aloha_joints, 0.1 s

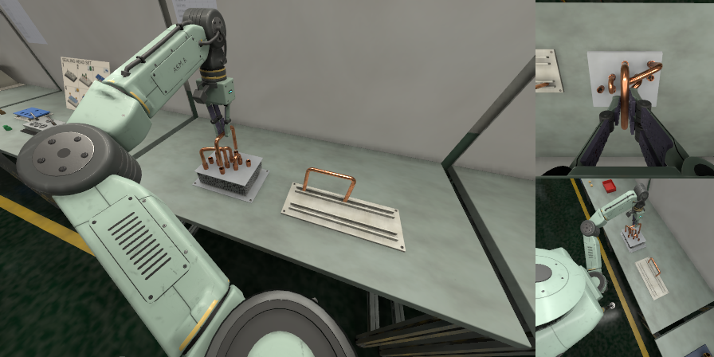R joints -67 113 75 76 -110 -109 -4, 719 231 208, 0 0 -100, 20 98 0, 12. Torso joints 618. Base. Camera 237 13 491, 71 11 -70, 16 -99 0
[-1.171, 1.979, 1.317, 1.327, -1.923, -1.897, -0.061, 0.10, 0.618, 0.000, 0.000, 0.000]

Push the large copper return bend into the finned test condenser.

[-1.172, 1.976, 1.317, 1.331, -1.921, -1.895, -0.062, 0.00, 0.618, 0.000, 0.000, 0.000]
